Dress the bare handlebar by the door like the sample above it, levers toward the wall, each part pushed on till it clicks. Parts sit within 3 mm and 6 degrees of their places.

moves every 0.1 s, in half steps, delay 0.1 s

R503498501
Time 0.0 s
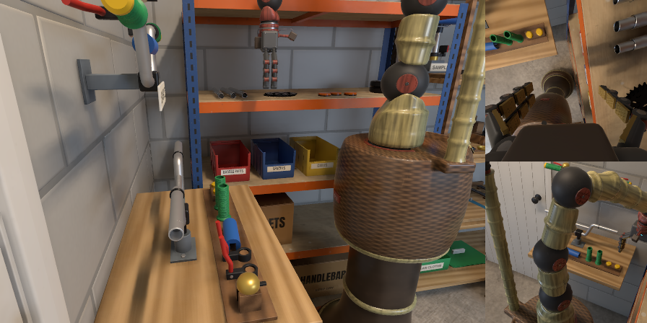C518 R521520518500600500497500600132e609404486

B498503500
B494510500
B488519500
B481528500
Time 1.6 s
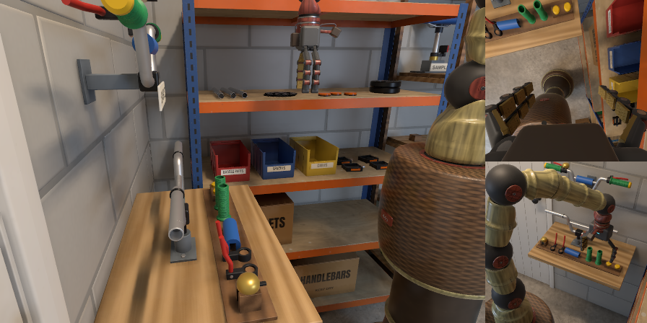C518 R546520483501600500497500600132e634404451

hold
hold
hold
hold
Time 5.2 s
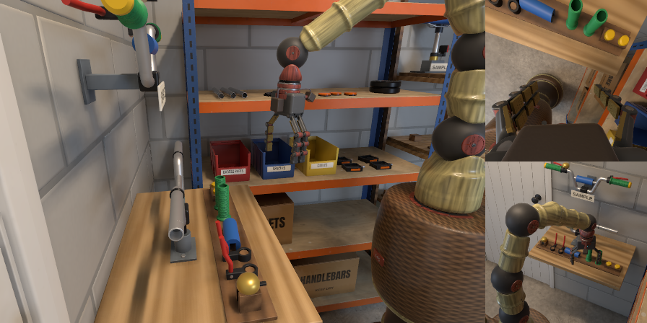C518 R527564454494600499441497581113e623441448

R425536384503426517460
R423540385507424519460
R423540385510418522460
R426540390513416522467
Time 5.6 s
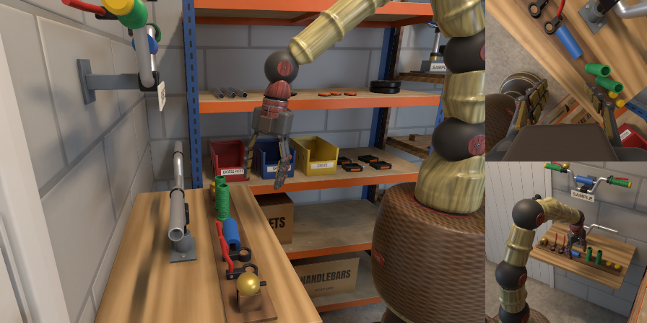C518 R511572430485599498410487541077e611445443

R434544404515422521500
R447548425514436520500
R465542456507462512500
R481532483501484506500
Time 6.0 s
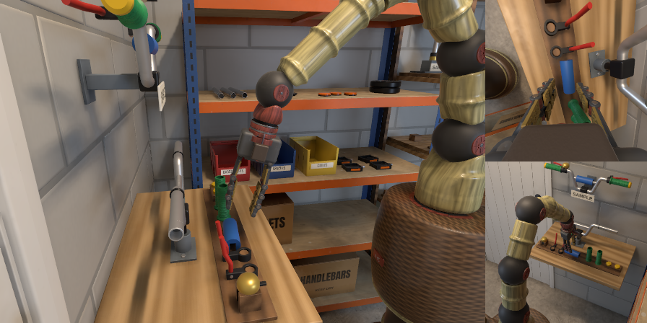C518 R498583411474596498404474490048e598452433

R494516501
hold
hold
hold
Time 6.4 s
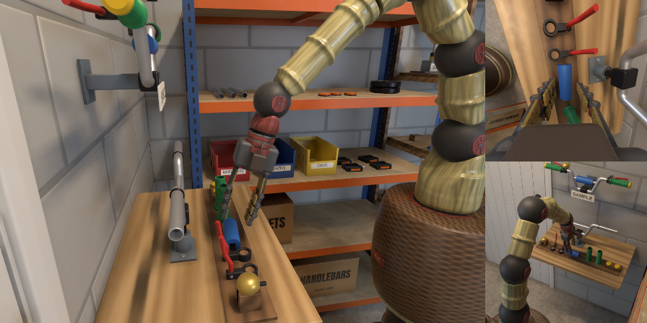C518 R497586411473596497404473489048e596453433

hold
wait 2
R504494502
R505494504
hold
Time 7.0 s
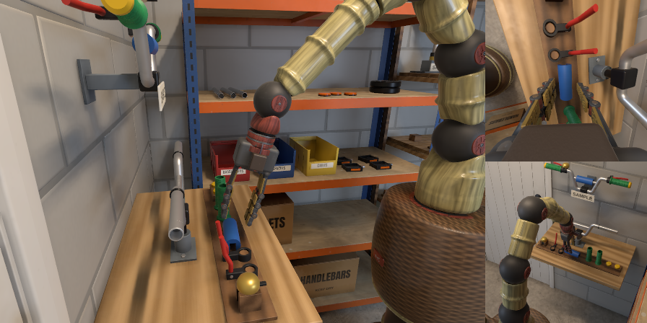C518 R497586411473596497404473489048e596453433

hold
hold
R495514503
R491532505
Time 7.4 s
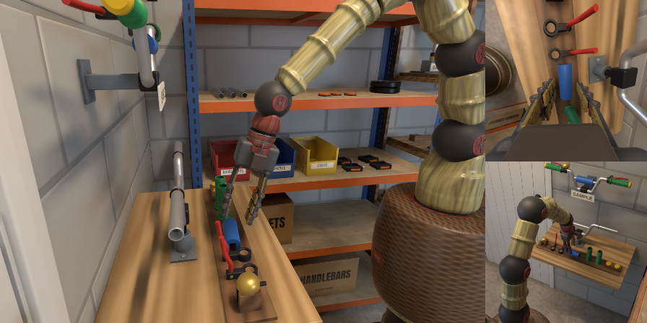C518 R497586411473596497405473489048e596453433

R489548504
R488548503
R489540502
R495526503
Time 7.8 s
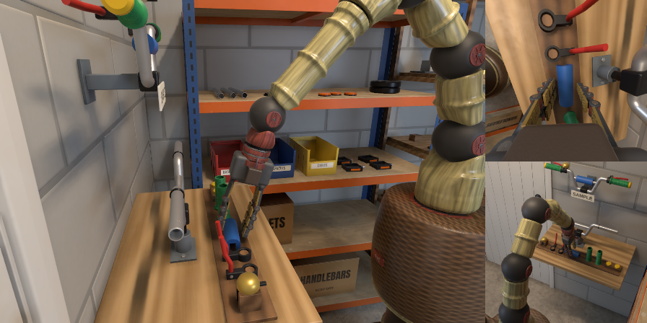C518 R494595412473596497404473489048e590457432

R499510503
hold
hold
hold
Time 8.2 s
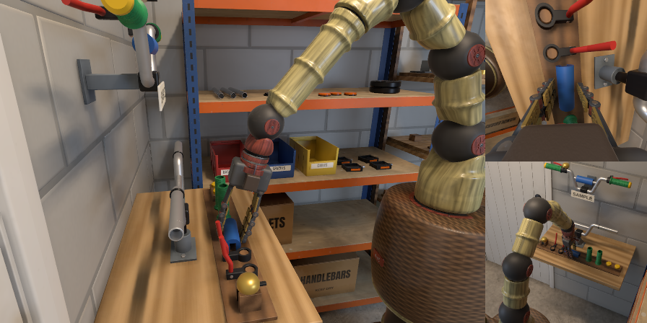C518 R494598412473596497405473489048e588459432

hold
R501496502500500500480
hold
hold
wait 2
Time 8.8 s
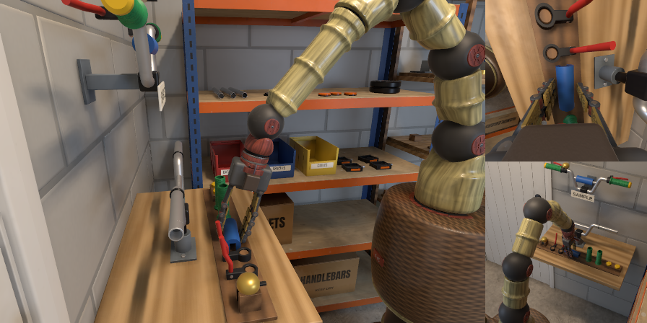C518 R494598412473596497404473489045e588459432

hold
hold
hold
hold
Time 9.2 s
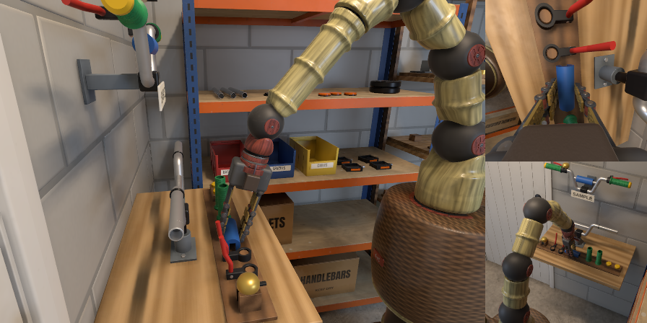C518 R494598412473596497404473489036e588459432

hold
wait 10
R503486501
R503468501
R499434505502498499500
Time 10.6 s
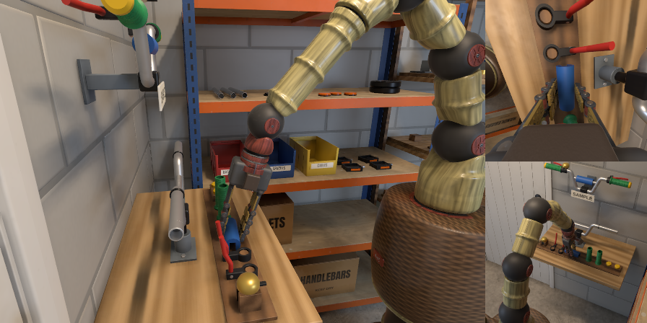C518 R494597412473596497404473489036e588459432

R492400514505494497500
R481374518506490494500
R470366513505488493500
R461370500502490492500
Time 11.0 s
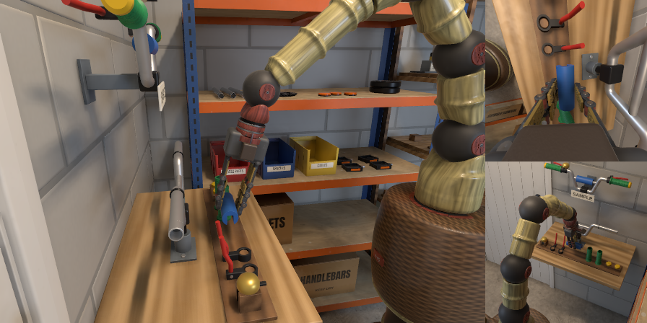C518 R490574414476597498405476482036e596452435

R453376483501494495500
R438388469499498498500
R422404458496500505500
R413440458493502509500
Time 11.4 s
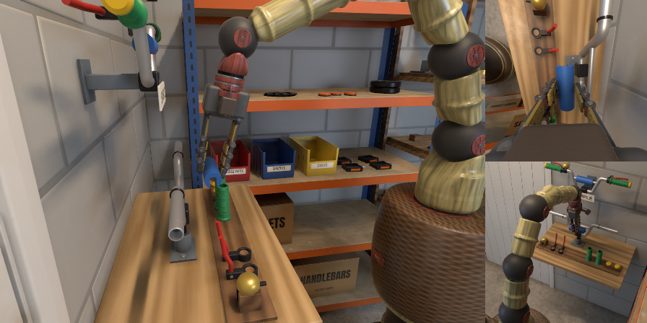C518 R480554410478598498404478480036e594452434

R416482471494502510500
R438516485
R469528495497500506500
R496520500
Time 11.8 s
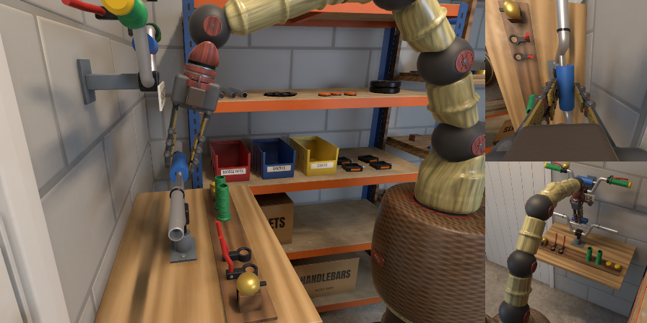C518 R465551404474597495405474481036e584458431

R506506503499500503500
hold
R501500502
hold
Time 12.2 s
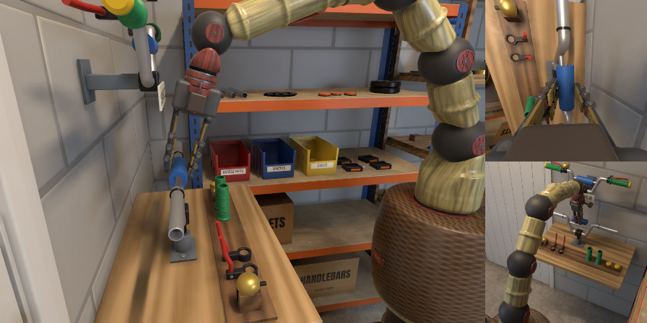C518 R465553404473596495406472482036e584458431

hold
hold
hold
R504494502
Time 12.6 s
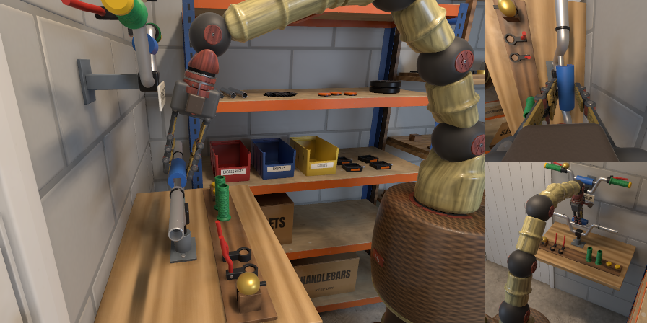C518 R465554404473596495406472482036e583458431

hold
hold
R502508503
R501520502
R503530501
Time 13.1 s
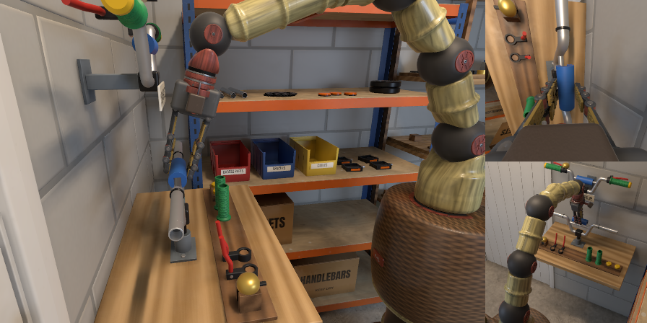C518 R465554404473596495406472482036e583458431

R503530501
R504530502
R504528502
R502526503
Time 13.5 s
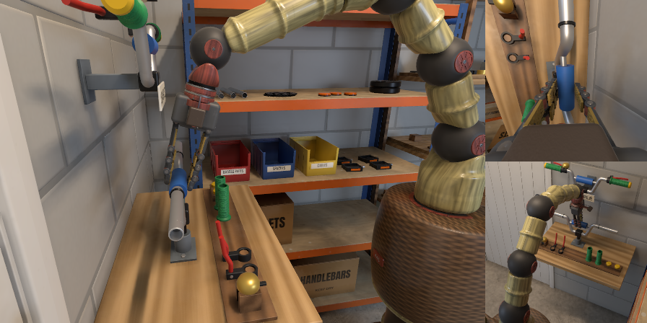C518 R465561404473596495406472481036e582460430

R502524503
R502532503
R502540503
R502540503
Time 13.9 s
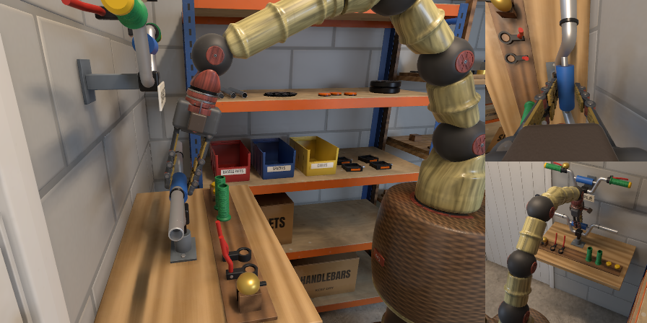C518 R465563403471596495406471482036e581461430

hold
hold
R502520503502500496512
R502502503
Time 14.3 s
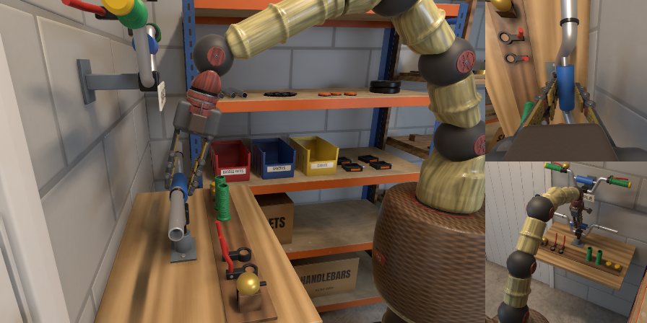C518 R465563403471596494406471482036e580461430

R503498505
hold
hold
hold
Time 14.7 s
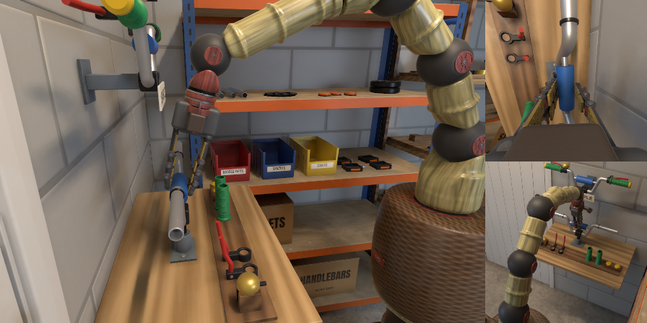C518 R465563404473596495406473481039e581461430

R505492501
hold
hold
hold
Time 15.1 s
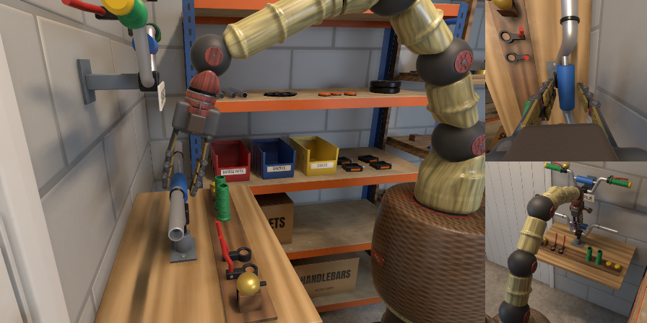C518 R465563404473596495406473481049e581461430

hold
hold
R509474504498500501512
R519454501498504501500
R542440477494528501500
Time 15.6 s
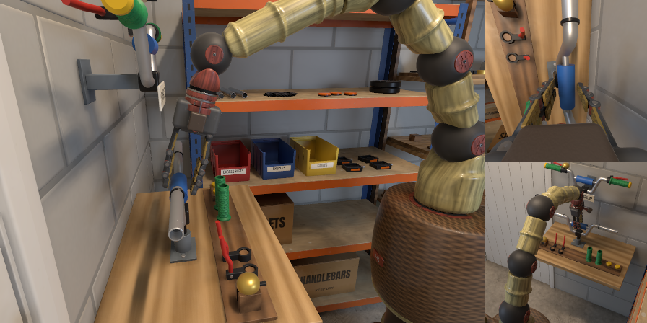C518 R466561404473596495406472482049e582460430

R567450452488552500500
R580468430484568500500
R579490428481574499500
R576512428479576500500
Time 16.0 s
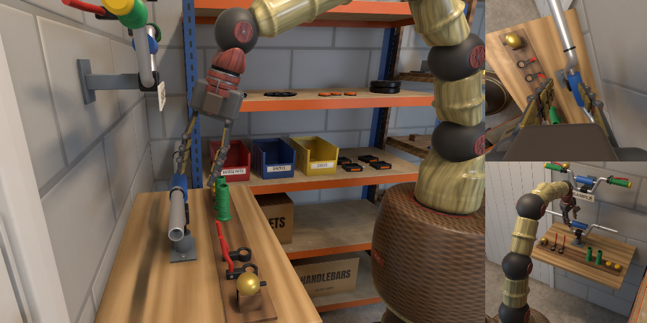C518 R481553392470595498407472525061e595452427

R572524430478576501500
R575536426475574501500
R574546424471574498500
R572556421468576498500
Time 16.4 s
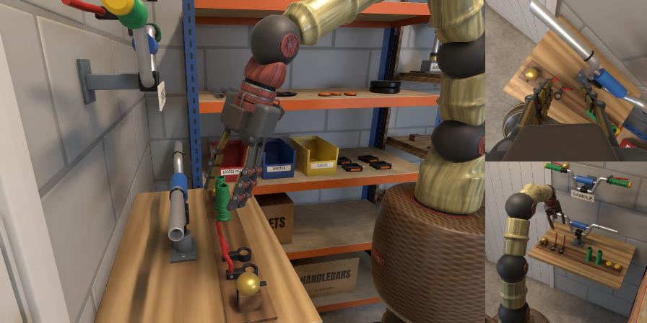C518 R493559378468595499429477567061e601451424

R568562423466576497500
R558566433469568495500
R544562449474554495500
R521552469484532496500
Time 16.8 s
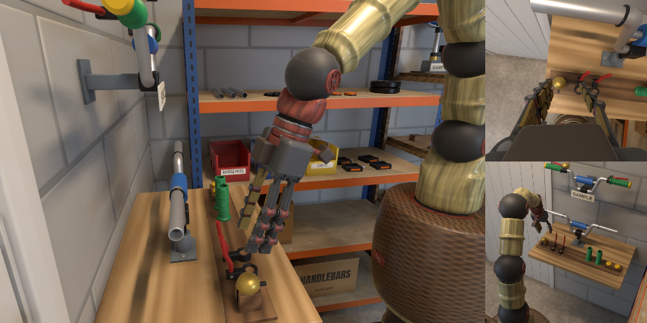C518 R506572363469595495470495595061e604452418

R505534488492514498500
R497516499
hold
hold
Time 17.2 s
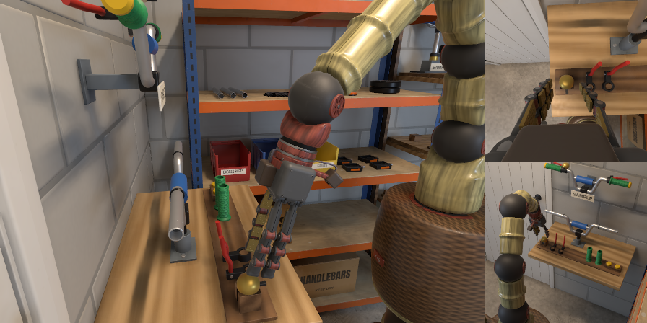C518 R506579360470595493480500598061e601455415

hold
R497512502
R489530502501498497500
R487546501
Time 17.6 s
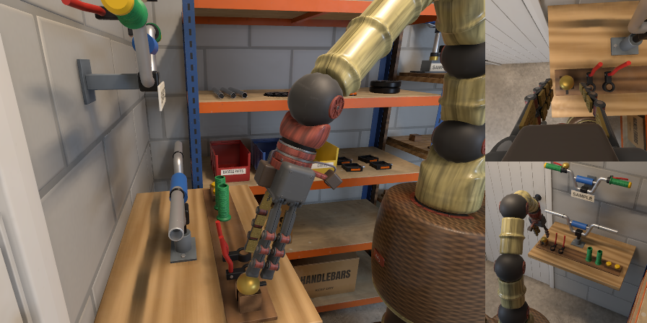C518 R506580360470595493480500598061e601455415

R486546499
R490536499500500500500
R493522500
hold
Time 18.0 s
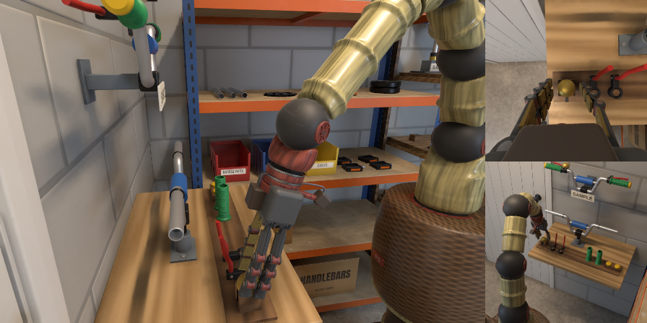C518 R503589360471596494479500598061e595460411

R502502503
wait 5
R501496502
hold
hold
hold
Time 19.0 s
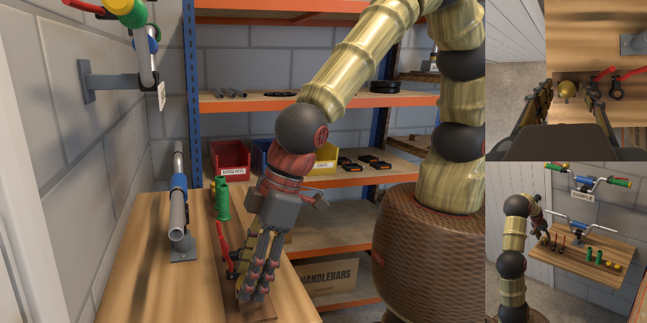C518 R503590360471596494479500598061e594461411

R501498502500502500479
hold
hold
R504496502
hold
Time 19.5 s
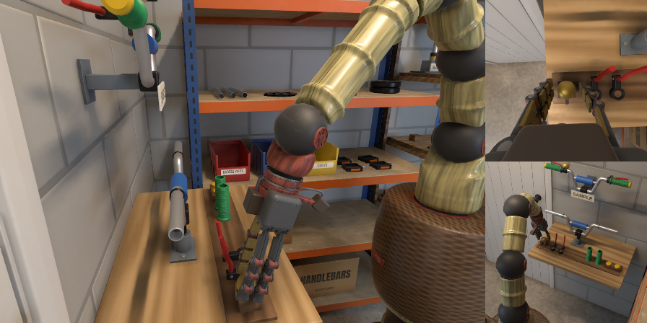C518 R502591360471596494480500598056e594461411

hold
hold
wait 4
R501492502
R501478502
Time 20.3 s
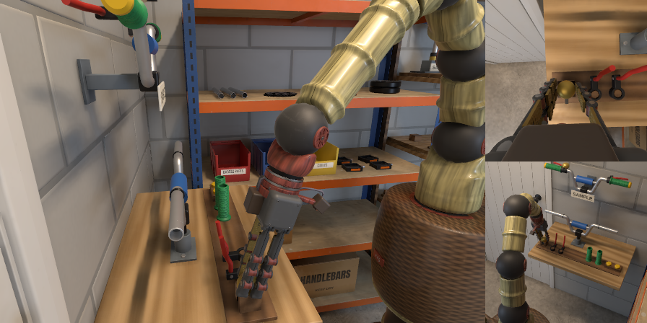C518 R503591360471596494480500598041e594461411

R501460502
R504428502
R500404500
R484392477
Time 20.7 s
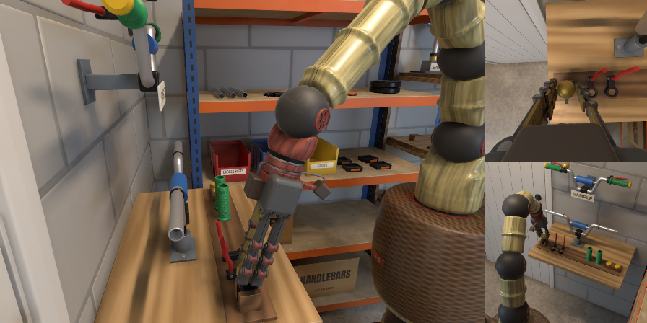C518 R503581360471596494480500598041e596458412

R466398453497502499500
R451408429
R445414421498502497500
R443420422
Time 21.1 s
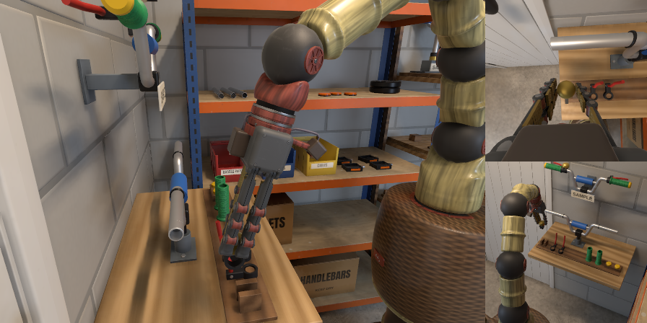C518 R494560347472596493481501598041e595458409

R436424431501500497500
R435440448501500502500
R435456468501498506500
R457476497500498507500
